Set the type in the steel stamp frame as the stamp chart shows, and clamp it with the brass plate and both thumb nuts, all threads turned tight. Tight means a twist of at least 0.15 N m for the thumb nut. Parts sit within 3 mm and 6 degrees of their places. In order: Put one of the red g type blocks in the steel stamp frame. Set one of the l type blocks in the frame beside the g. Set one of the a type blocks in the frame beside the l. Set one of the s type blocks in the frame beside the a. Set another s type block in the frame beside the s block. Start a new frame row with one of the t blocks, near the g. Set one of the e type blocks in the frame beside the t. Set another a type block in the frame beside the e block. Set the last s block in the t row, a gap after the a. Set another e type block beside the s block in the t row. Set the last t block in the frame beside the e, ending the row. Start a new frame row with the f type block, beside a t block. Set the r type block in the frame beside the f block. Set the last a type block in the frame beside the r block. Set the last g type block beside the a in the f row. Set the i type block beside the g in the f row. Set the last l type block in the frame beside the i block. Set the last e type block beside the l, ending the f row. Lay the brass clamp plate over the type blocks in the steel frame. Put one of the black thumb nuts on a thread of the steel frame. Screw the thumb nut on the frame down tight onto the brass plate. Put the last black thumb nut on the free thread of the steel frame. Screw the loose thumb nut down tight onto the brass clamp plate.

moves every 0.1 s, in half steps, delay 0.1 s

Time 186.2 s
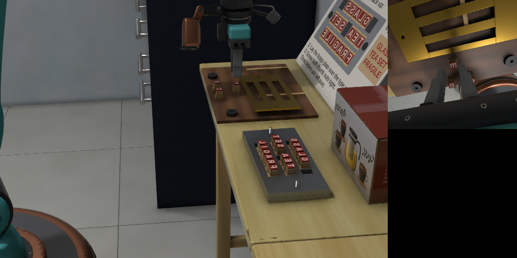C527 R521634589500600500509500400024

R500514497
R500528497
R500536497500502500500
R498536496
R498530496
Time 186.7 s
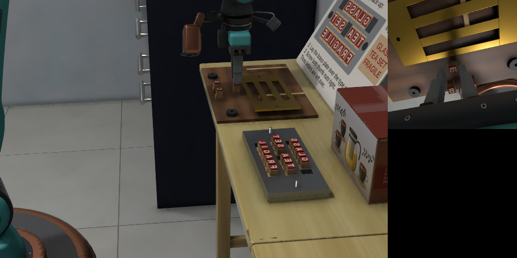C527 R522639588500600500508500400024

R497518497
R499508499
hold
R499498499500500500476
hold
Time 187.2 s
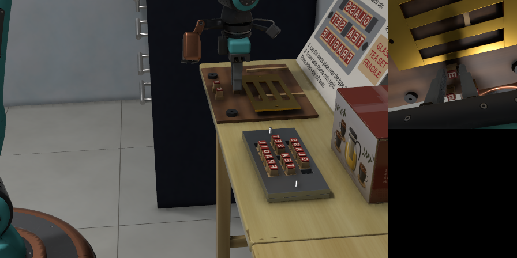C527 R522642588500600500508500400024

hold
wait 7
R498482496
R498464496
R500440492500502500500
R501428484500508500500
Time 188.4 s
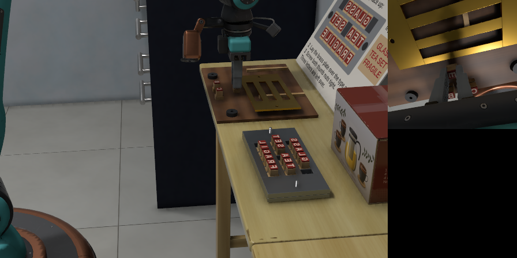C527 R522640588500600500508500400014

R503430456500526500500
R508440425501546499500
R511456387501570499500
R515470357500588500500
R515478338500598500500
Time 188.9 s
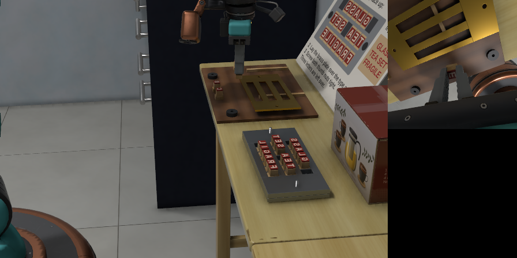C527 R523628578500600500487500401014

R517484331499602501500
R518490330499604499500
R517496328497606500500
R518504330497604500500
R517508337497600500500
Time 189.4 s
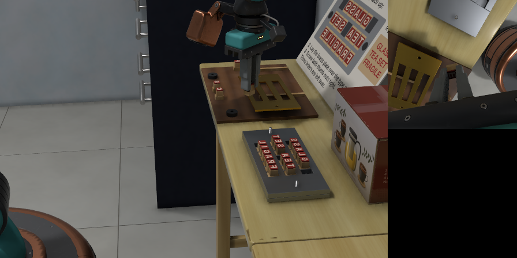C527 R527625545500600501425500433014

R515520362499584499500
R511530392499566499500
R507538432499542499500
R503540465
R500530486
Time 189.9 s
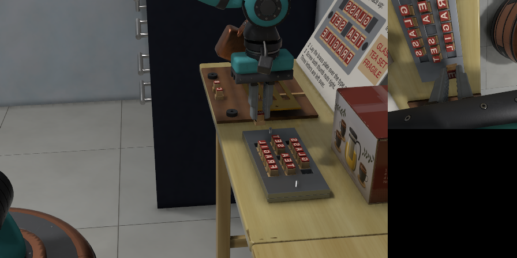C527 R530630519500600500401500483014

R498516496
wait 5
R499498501
hold
hold
R499506501493502493500
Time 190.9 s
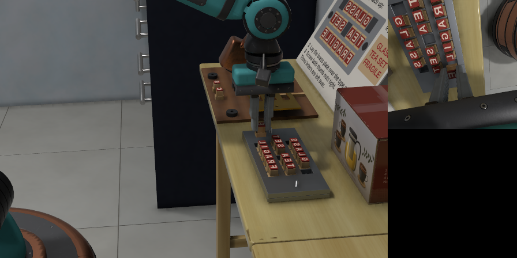C527 R530634517500600500401500487014

R497514503485502486500
R497520503481502482500
R497522503481500482500
R499518501487500488500
R497514500
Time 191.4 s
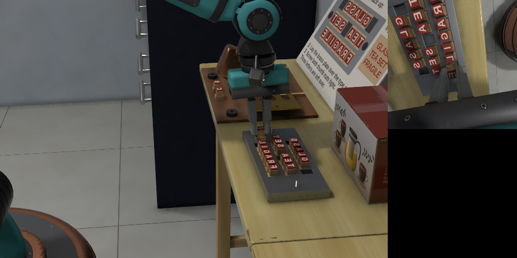C527 R530637517508599491401506488014

R496508502
hold
R496504502503500503500
R497508500509500508500
R499514499517500517500
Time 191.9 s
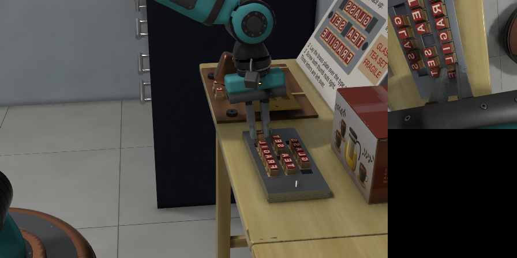C527 R530639518511599488401509487014

R499518499523500522500
R501514499520500516500
hold
hold
hold
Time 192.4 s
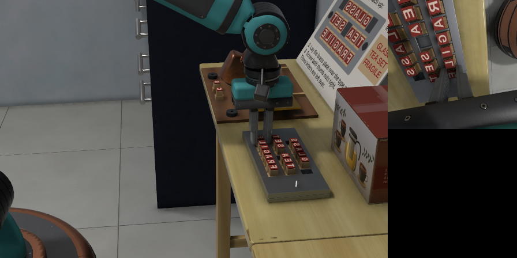C527 R530642517500600500401500488014

hold
R499498501500498500510
R499498501500498500507
hold
hold
R497496500
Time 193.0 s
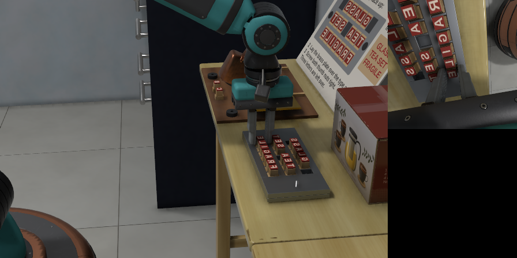C527 R530642517500600500401500487021

R497482500
R499466501
R502446516500502500500
R504438537
R511442579497502500500
R514456616497500500540
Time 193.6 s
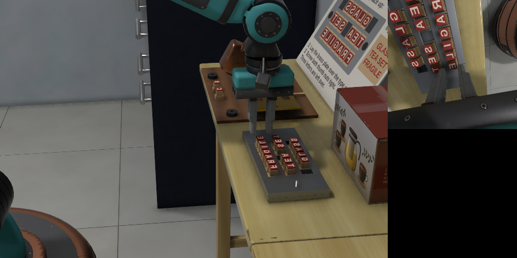C527 R530635519500600500401500487021

R521468647496500499540
R523480662496500499540
R523486671496500499540
R523494673499502499540
R523500673499502499526
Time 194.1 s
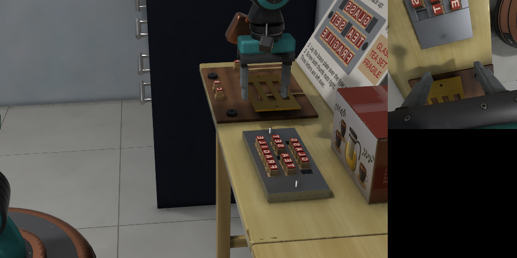C527 R534629547500600497401500488084

R524506669
R521518649499500499500
R516528623499500499500
R509538580
R504540545
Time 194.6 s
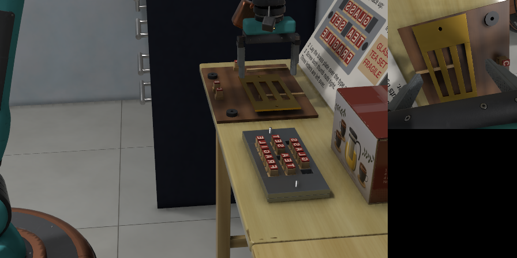C527 R539631579501600494401500489110

R502530518
hold
hold
hold
R499498499
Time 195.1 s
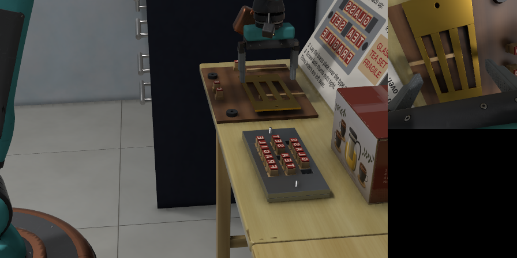C527 R540637585501600495401500489110

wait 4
R498498496
hold
hold
R499496499
hold
hold
R499504499
R499514499
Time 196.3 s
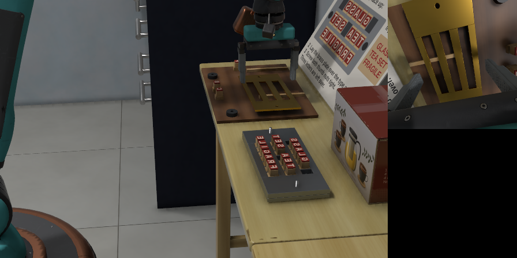C527 R540637585501600495401500489110

R499524499
R497532497
R497532497
R497526497
R499516499
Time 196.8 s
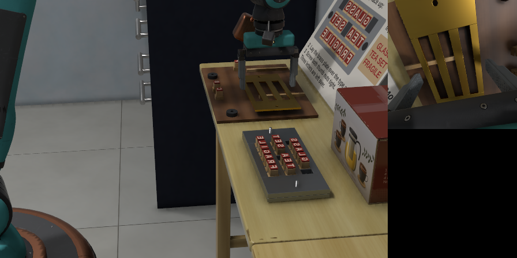C527 R540642585501600495401500489110

hold
hold
hold
hold
R499496499500500500484
hold
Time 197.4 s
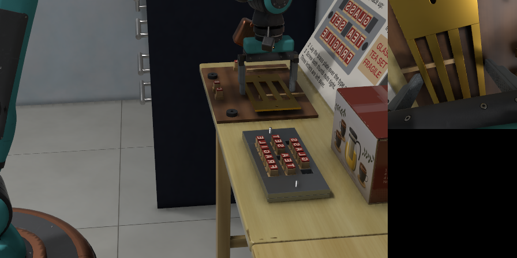C527 R540644585501600495401500489110

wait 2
R499492499
R499484499
R499468499
R499446499
R498430493
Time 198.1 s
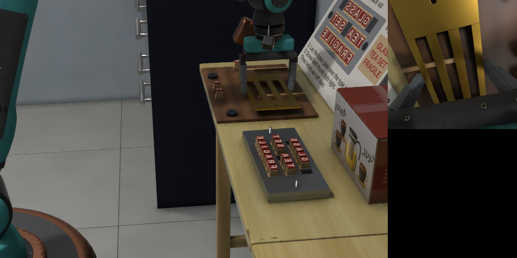C527 R540643585501600495401500489104

R498422484
R498430468
R498442443
R498458418503500500500
R497470395
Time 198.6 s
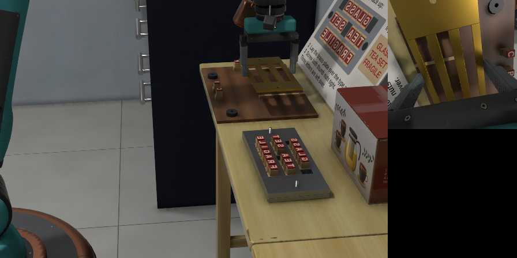C527 R540630581501600495401500489104

R498476380
R498478371
R498484368501500501500
R496486367
R498490368503500500500
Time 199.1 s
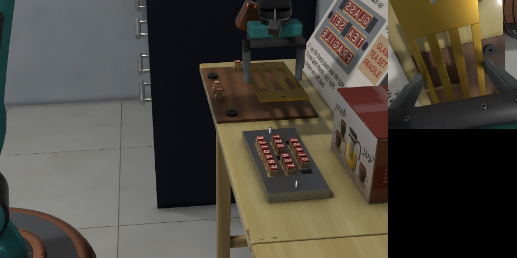C527 R540626558501600497401500488104

R498494368
R496496367
R496498367500500500500
R498502368501498501500
R499506370
